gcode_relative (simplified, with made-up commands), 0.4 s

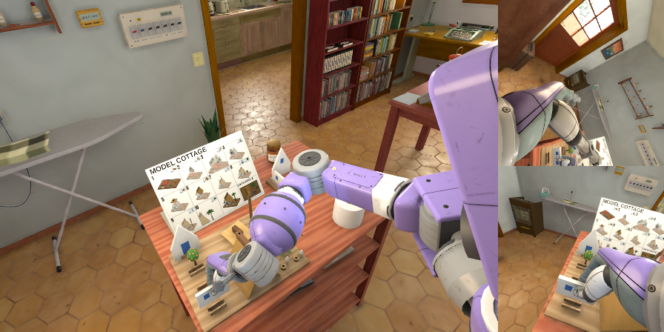R 546 -201 919, 29 19 -94, 56 -83 0, 0, tips 15 38 124, 16 56 126, 7 44 65, -10 42 57. L 481 96 1269, 29 -95 -5, -90 -29 31, 96, tips 15 12 123, 21 -106 124, 4 -106 125, -13 -107 122. Base. Camera 379 162 1597, 10 -79 -61, -100 -7 -7

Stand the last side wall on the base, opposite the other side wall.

T1 G91 G1 X-17.9 Y-35.6 Z84.3 A6.0 B-1.3 C-7.9 S0.0
